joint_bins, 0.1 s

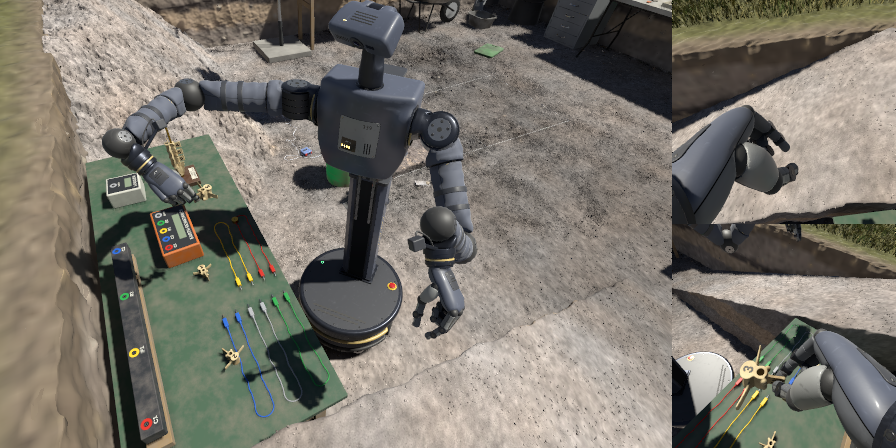R joints 95 69 -91 79 -45 91 134, 466 -358 1126, -40 18 -90, 39 92 0, 0, tips 15 39 124, 16 54 125, 7 45 63, -10 43 56, -22 41 51. L joints 41 27 -9 110 8 -108 78, 608 327 1128, 44 -26 -86, -46 -89 3, 8, tips 15 -30 124, 16 -63 125, 6 -44 74, -10 -40 66, -21 -39 60. Torso joints 761. Base. Camera 1034 269 1831, -65 -23 -72, -37 93 4

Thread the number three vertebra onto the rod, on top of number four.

128 128 128 128 128 128 128 0 128 128 128 128 128 128 128 128 128 128 128 128 128 128 128 128 128 128 129 128 128 128 22 128 128 128 128 128 128 128 128 128 128 128 128 128 128 128 128 128 128 121
